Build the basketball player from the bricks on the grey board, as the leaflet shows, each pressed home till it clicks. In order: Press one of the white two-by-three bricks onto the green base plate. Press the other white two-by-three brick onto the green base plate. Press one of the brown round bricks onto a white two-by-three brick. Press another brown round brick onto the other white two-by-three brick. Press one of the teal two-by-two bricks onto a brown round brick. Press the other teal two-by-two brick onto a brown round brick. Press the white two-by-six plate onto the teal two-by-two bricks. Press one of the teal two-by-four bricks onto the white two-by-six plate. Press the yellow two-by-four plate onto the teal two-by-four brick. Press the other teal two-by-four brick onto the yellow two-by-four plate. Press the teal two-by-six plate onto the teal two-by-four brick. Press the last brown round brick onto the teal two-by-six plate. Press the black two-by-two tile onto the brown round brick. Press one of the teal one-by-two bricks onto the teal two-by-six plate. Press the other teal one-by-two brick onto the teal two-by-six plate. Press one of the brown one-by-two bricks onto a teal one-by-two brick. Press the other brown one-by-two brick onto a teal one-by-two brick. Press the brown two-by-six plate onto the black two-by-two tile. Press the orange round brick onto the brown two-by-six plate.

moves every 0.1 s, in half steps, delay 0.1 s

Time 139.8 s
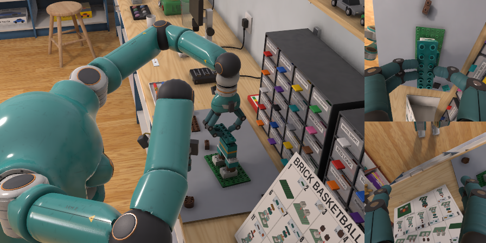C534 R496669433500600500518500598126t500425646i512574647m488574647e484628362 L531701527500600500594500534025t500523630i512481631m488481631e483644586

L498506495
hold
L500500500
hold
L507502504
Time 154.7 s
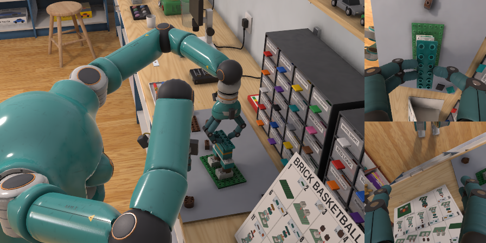C534 R496669433500600500518500598126t500425646i512574647m488574647e484628362 L530705526497600499594503533025t500522630i512480631m488480631e485646584

L500508500
hold
hold
L500504500
L500502500
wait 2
Lt500496498i500504498m500503499
Lt500500499i500501500m500501500
Lt500502500i500498500m500498500
Lt500503500i500497500m500497500
Lt500504500i500495500m500495500
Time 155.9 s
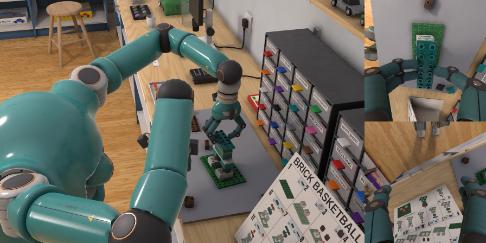C534 R496669433500600500518500598126t500425646i512574647m488574647e484628362 L530706526497600499594503533026t500523629i512480630m488480631e485646584

Lt500506500i500493500m500493500
hold
hold
hold
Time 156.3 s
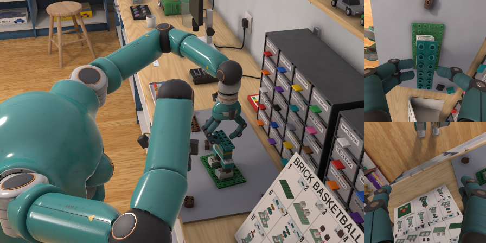C534 R496668433500600500518500598126t500425646i512574647m488574647e484628362 L530706526497600499594503533038t500528629i512473631m488473631e485646584

hold
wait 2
L500496500
L500490500
L500486500
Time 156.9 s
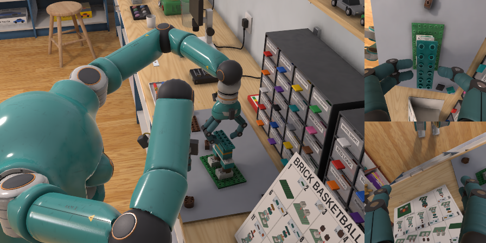C534 R496669433500600500518500598126t500425646i512574647m488574647e484628362 L530705526497600499594503533041t500530629i512472631m488472631e485646584

L500486500
L500488500
hold
hold
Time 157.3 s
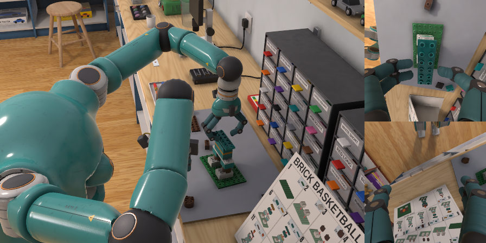C534 R496669433500600500518500598126t500425646i512574647m488574647e484628362 L530703526497600499594503533041t500530629i512472631m488472631e485645584

hold
L499502502t500489500i500508500m500509500
L499502502501500498500t500486500i500512500m500512500
L501502503i500512500m500512500
L501502503t500501499i500500499m500501499
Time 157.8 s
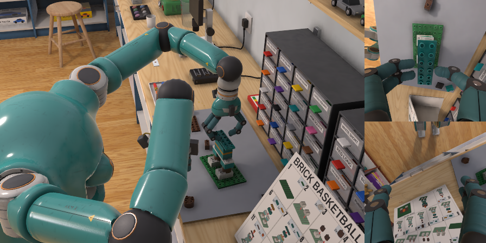C534 R496669433500600500518500598126t500425646i512574647m488574647e484628362 L530703526497600499594503533027t500522630i512477631m488478631e485645584

L501502503501500498500t500497497i500503497m500503497
L498502504t500501500i500503500m500503500
Lt500498501i500504501
Lt500500501i500500501m500500501
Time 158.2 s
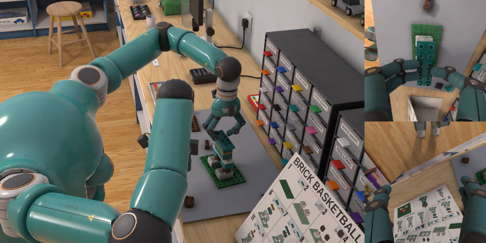C534 R496669433500600500518500598126t500425646i512574647m488574647e484628362 L530703526498600500594502533017t500517628i512483629m488484629e484645585

L501502503t500493497i500504498m500504498
L501502503501500498500t500498500i500501500m500501500
L501504503t500497499i500503499m500504499
L500508500t500502502i500499501m500499501
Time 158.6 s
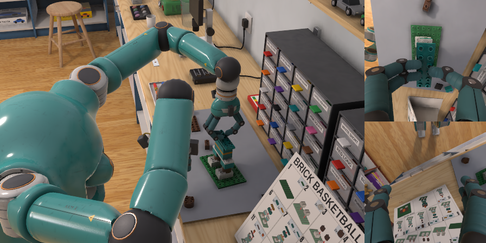C534 R496669433500600500518500598126t500425646i512574647m488574647e484628362 L530703527499600500594501533011t500514628i512486629m488487630e484645585

L500516500i500500501
L497522501
L496530503m500498502
L496534503i500499502
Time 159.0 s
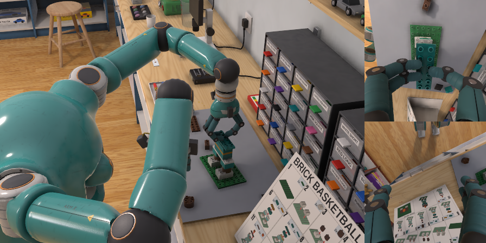C534 R496668433500600500518500598126t500425646i512574647m488574647e484628362 L530705527500600500594500533010t500514628i512487629m488488628e484645585

L498532504t500502503m500497504
L498528504t500500502i500499503m500498503
L499514502t500498501i500501502m500500502
L500498500t500496499i500502500m500502500
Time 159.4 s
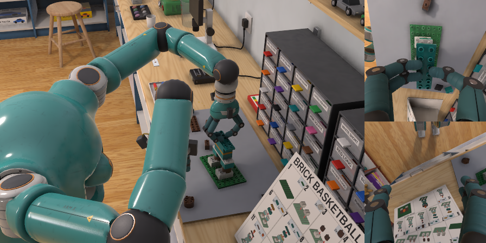C534 R496669433500600500518500598126t500425646i512574647m488574647e484628362 L530705527500600500594500533010t500515627i512487628m488488628e484645585

L503496499t500495499i500503500m500502500
Lt500497499i500502500m500501500
Lt500504503i500497502m500497502
Lt500505503
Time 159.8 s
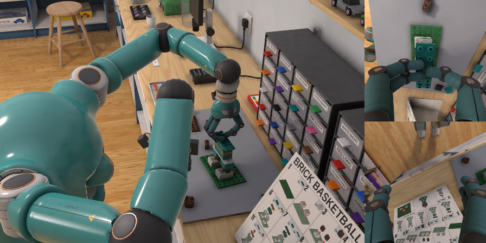C534 R496668433500600500518500598126t500425646i512574647m488574647e484628362 L530705527499600500594501533004t500510627i512489629m488489628e484646585

L500500500m500497502
hold
R500500500 Lt500502501m500498501
L497486496500502500500t500511501i500490500m500489500
L492466489500506500500t500519501i500485500m500483500
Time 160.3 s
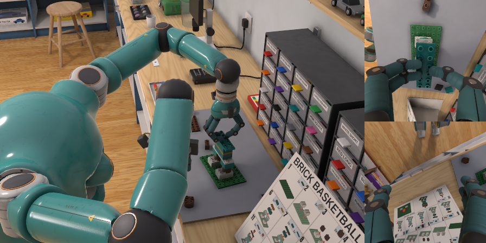C534 R496668433500600500518500598126t500425646i512574647m488574647e484628362 L530705527499600500594501533012t500515629i512486630m488486630e484645585

L478462466500514500500t500514501m500486500
L458474437500522500500t500507500m500493500
L446490422500526500500t500501500
L444502418500526500500t500499500
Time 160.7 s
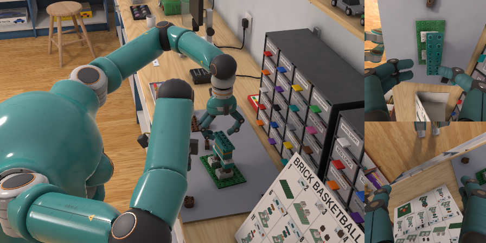C534 R496668433500600500518500598126t500425646i512574647m488574647e484628362 L526698520500600500597500523042t500531630i512472630m488471631e486644583

L445518419500526500500t500499499
L447534420500526500500
L452552427500526500500e541522452
L457566436499526502500
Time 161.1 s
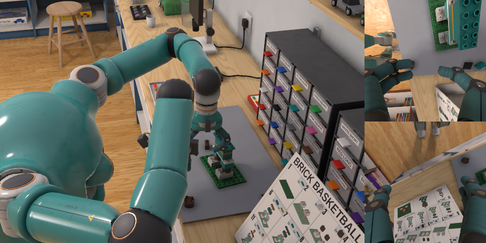C534 R496668433500600500518500598126t500425646i512574647m488574647e484628362 L514702502500600501600500504042t500530630i512471630m488471631e495646574

L462572444499524502500
L464576449500524500500
L473566461498520499500
L484554475498514499500
